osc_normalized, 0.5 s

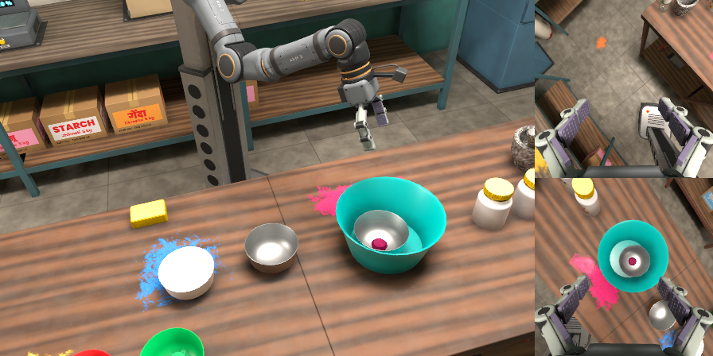R 655 -355 277, 40 -7 -91, 11 -99 13, 106. L 388 329 503, 39 14 -91, 11 -99 -11, 106. Camera 911 -1159 913, -43 61 -67, 85 52 -8

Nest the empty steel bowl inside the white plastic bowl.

[0.002, 0.000, 0.011, 0.000, 0.000, 0.000, -1.00, 0.001, 0.001, 0.011, 0.000, 0.000, 0.000, -1.00]
